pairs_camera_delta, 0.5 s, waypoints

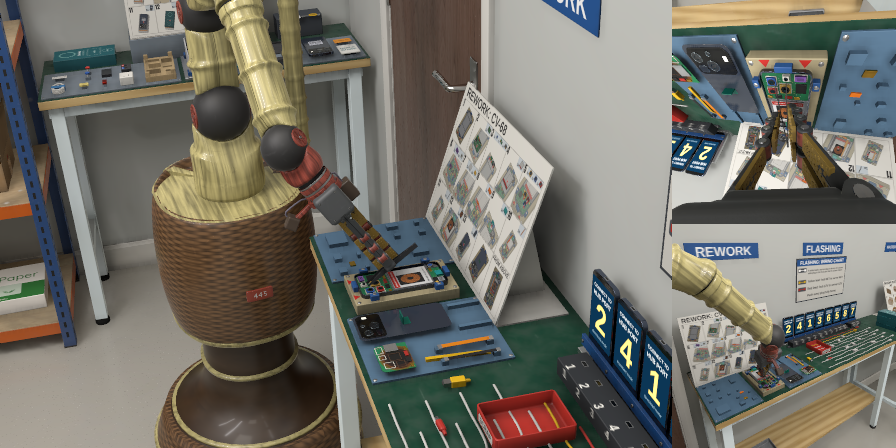R 88 63 1778, 64 71 30, -13 -28 95, 12. Base. Camera 1782, -7 -88 -48

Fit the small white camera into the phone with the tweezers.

position x=+0 y=-5 z=-2 grip=-1
